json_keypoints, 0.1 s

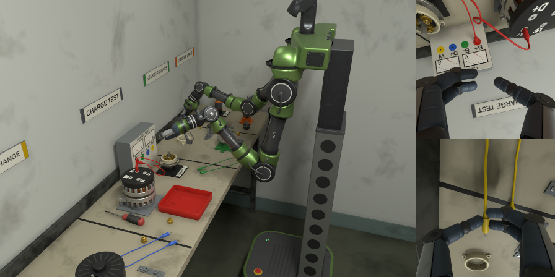R 720 -331 40, 1 0 -100, -93 -37 -1, 5, tips 0 -12 128, 12 10 130, -12 11 130. L 580 330 258, 83 8 -54, 10 95 29, 26, tips 0 22 130, 12 -21 131, -12 -21 130. Base. Camera -121 1607 964, 32 -84 -44, -94 -35 -2
{"right": {"points": [719.5, -331.1, 160.4, 731.9, -326.5, 40.4, 708.7, -335.9, 40.3], "thumb": [0.0, -12.0, 127.8], "index": [11.5, 9.5, 130.3], "middle": [-11.5, 10.7, 130.3]}, "left": {"points": [480.1, 320.6, 323.2, 582.5, 351.9, 264.4, 578.1, 308.2, 251.3], "thumb": [0.0, 22.1, 129.7], "index": [11.5, -21.0, 130.5], "middle": [-11.5, -20.7, 130.4]}, "base": [0.0, 0.0, 0.000]}

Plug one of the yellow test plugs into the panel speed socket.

{"right": {"points": [719.9, -331.6, 162.4, 729.6, -327.8, 42.4, 711.0, -335.3, 42.3], "thumb": [0.0, -3.1, 122.9], "index": [11.5, 2.0, 125.5], "middle": [-11.5, 2.1, 125.7]}, "left": {"points": [480.3, 320.6, 323.0, 582.6, 351.9, 264.2, 578.2, 308.2, 251.1], "thumb": [0.0, 22.4, 129.3], "index": [11.5, -20.7, 130.5], "middle": [-11.5, -21.6, 130.1]}}
